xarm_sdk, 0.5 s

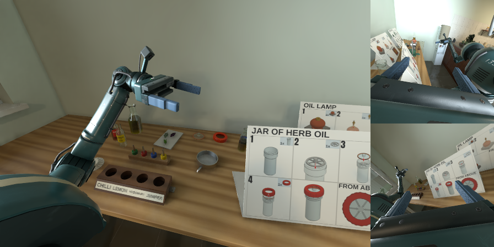R 326 -410 309, 60 80 -7, 72 -58 -39, 110. L 403 213 381, 3 -99 -10, -100 -3 -3, 110. Base. Head 30 30. Camera 107 45 500, 75 43 -50, 50 -87 0
right.set_servo_cartesian([325.5, -410.2, 309.3, -100.2, -66.9, -27.5])
right.set_gripper_position(850)
left.set_servo_cartesian([402.7, 212.6, 381.3, -161.3, -84.0, -106.8])
left.set_gripper_position(850)
base.move(0.0, 0.0, 0.0)
head.move(30.0, 29.9)

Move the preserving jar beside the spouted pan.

right.set_servo_cartesian([325.9, -410.1, 309.1, -100.2, -66.9, -27.4])
left.set_servo_cartesian([402.9, 212.6, 381.3, -161.2, -84.0, -106.9])
base.move(40.2, 69.9, -7.8)
